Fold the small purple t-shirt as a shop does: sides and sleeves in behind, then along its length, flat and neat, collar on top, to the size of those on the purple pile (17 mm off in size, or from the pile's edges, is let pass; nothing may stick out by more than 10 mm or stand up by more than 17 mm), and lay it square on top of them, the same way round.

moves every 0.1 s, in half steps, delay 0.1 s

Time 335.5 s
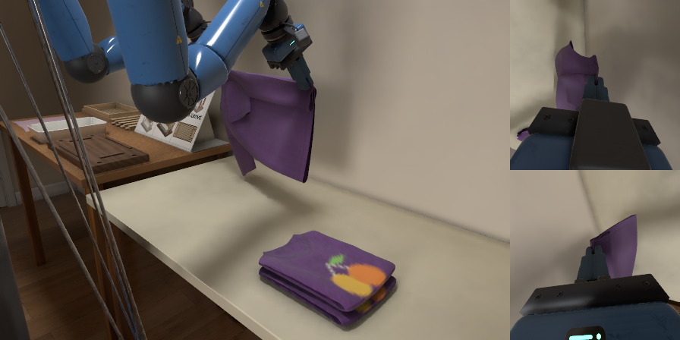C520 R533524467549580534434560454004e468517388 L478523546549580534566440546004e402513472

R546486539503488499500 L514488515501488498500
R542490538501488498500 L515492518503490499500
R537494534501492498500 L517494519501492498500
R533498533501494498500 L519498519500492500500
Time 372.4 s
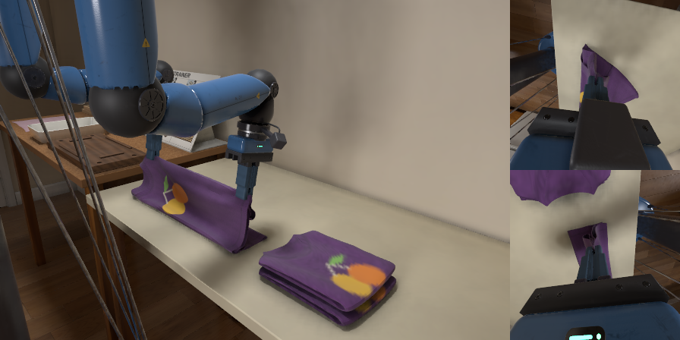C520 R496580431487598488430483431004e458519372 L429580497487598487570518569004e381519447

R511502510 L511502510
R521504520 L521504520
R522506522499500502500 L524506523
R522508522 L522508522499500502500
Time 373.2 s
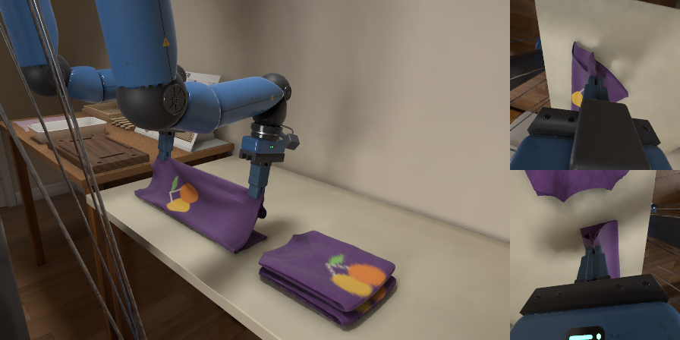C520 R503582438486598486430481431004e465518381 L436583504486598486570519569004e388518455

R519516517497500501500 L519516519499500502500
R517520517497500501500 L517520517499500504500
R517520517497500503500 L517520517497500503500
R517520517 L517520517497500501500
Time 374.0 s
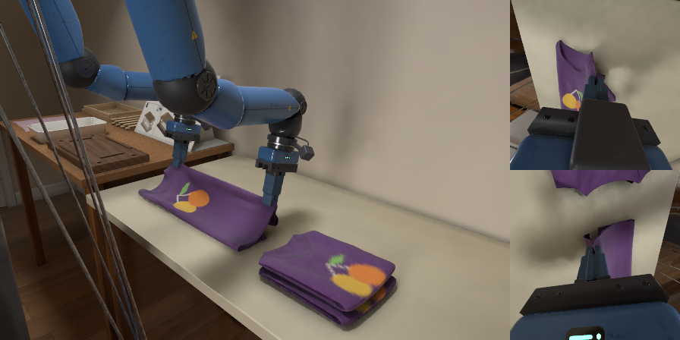C520 R511591446482597483431475432004e475515394 L444591511482597482569525568004e400515467

R517514519497500503500 L517516519497500503500
R519514517497500503500 L517514517497500503500
R519514517497500501500 L519512517497500503500
R516512516497500501500 L517510517
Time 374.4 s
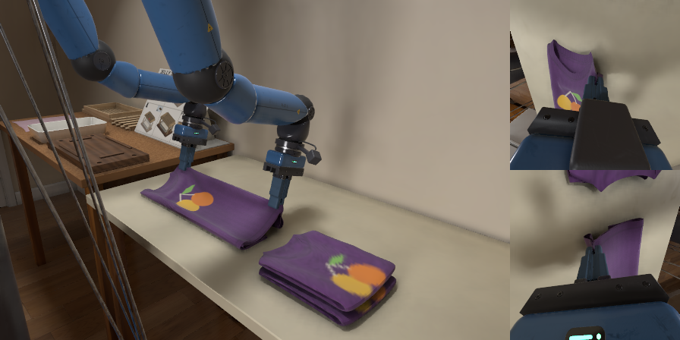C520 R515595450480596481432472432004e481511401 L448595516480596480568528568004e407511474

R509506510 L509506510
L501502503500500500500
hold
hold
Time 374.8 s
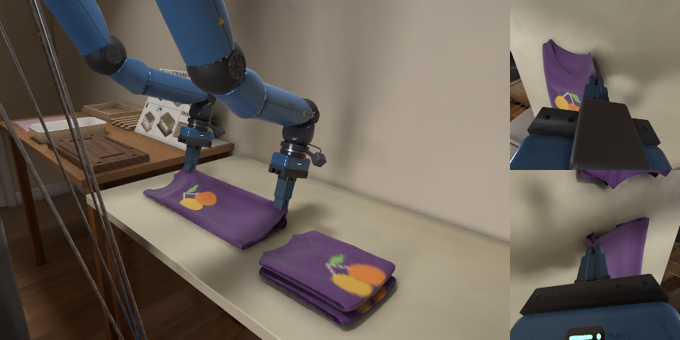C520 R517596452479596480432471433004e484509406 L451597518479596479568529567004e411508478

hold
hold
hold
hold
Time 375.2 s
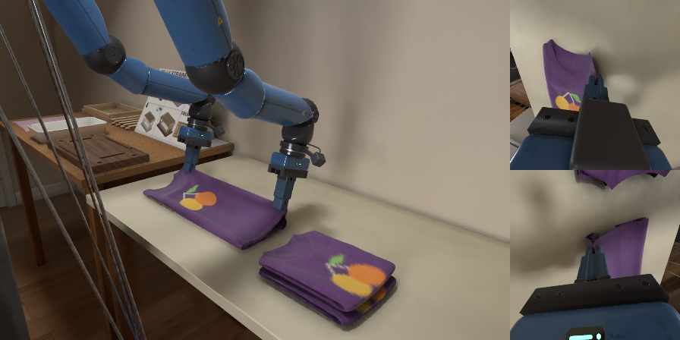C520 R517596452480596480432471433004e484509406 L450596518480596479568529567004e411508478

R500498500 L500498500
Re501508498 Le499508497
Re498518495 Le496518494
R500498500499500502500e494526492 Le492528493
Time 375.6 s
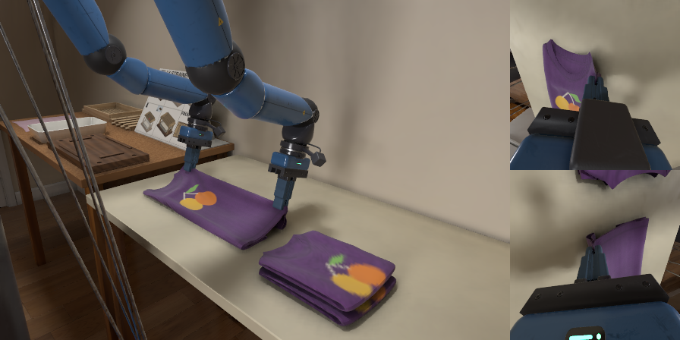C520 R517596452480596480432471433004e484509406 L451596518480596479568529567004e411509478

R500498500e494532492 L500498500e493532491
Re493536491 Le493536491
Re493540491 Le493538491
Re493542491 Le492542493
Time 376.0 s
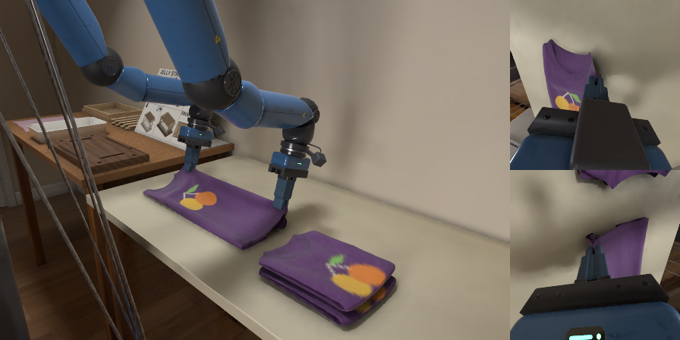C520 R517596452479596480432471433004e483516404 L451596518480596479568529567004e409516476

Re494544492 L500498500e494544494
Re494544494 Le496544494
Re496544494 Le495542496
Re497542497 Le497542497
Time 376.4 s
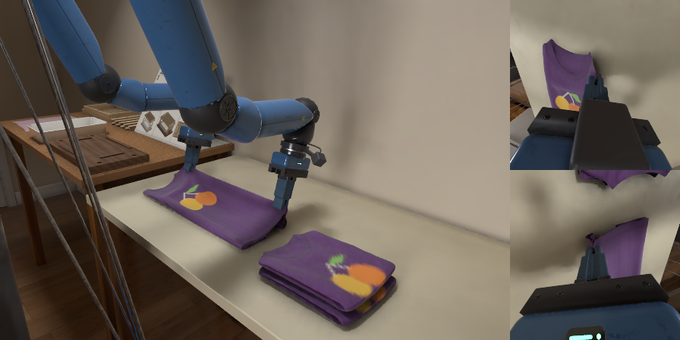C520 R517596452479596480432471433004e481526402 L450596518480596479568529567004e407526474

Re497540497 Le499540497
Re499536497 Le500536500
R500500500e500532500 L500500500e500530500
Re500526500 Le500526500
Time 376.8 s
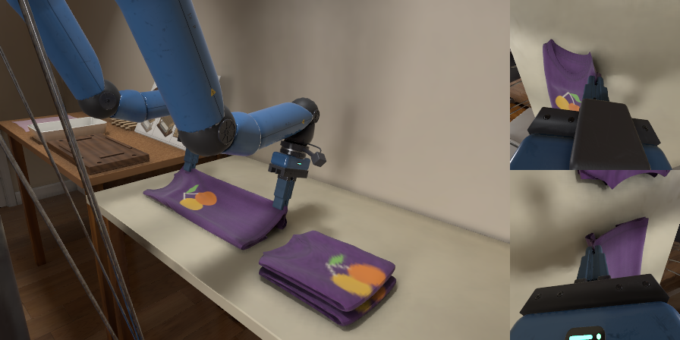C520 R517596452479596480432471433004e481535401 L450596518480596479568529567004e406535473

Re500520500 Le500520500
L500502500
R500502500e500508500 Le502508501
L500500500
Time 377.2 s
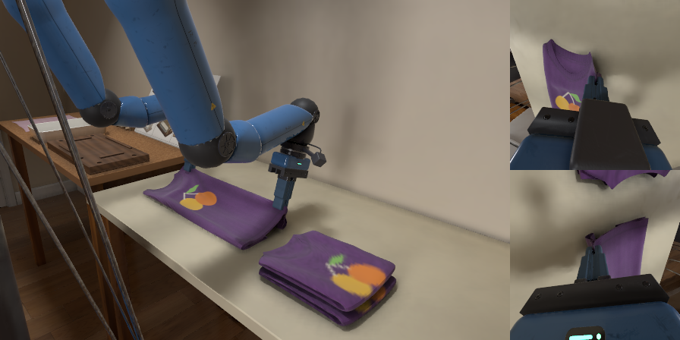C520 R517596452479596480432471433004e481539401 L450596518479596479568529567004e406539473

R500500500
hold
hold
R507506505497500503500 L506506506496500505500
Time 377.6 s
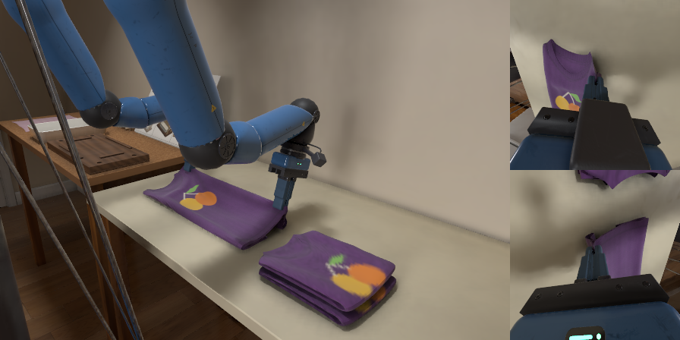C520 R517596452479596480432471433004e481540401 L450596518479596479568529567004e406540473

R513512511492498506500 L512510513493500508500
R516514514490498509500 L516512516492500510500
R514512513490500509500 L514512515490500509500
R513512511491500507500 L511512512491500507500
